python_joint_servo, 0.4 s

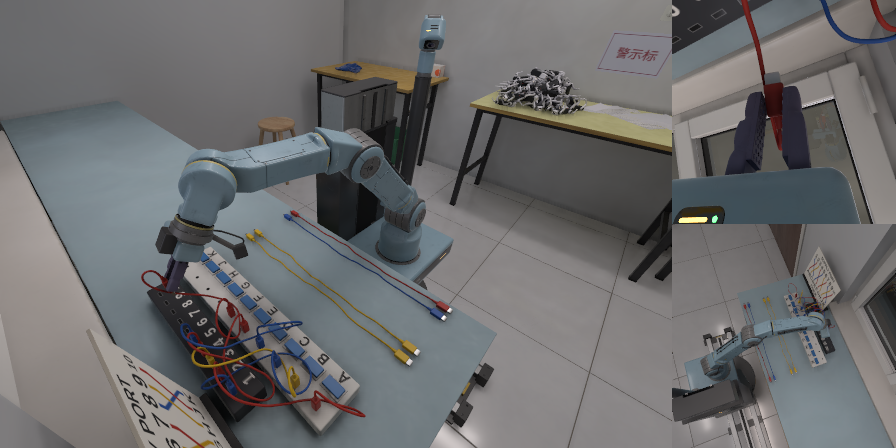R joints 86 39 -17 51 0 66 -20, 26 -715 148, 2 -58 -82, 98 -14 12, 15. Torso joints 176. Base. Camera 478 -782 555, -55 58 -60, 72 70 2
arm.servo_j([1.504, 0.678, -0.294, 0.895, 0.001, 1.155, -0.341])
arm.gripper.move(0.015)
torso.move(0.176)
base.move(0.000, 0.000, 0.000)

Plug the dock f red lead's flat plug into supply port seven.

arm.servo_j([1.522, 0.628, -0.218, 1.167, 0.110, 0.740, -0.442])
arm.gripper.move(0.000)
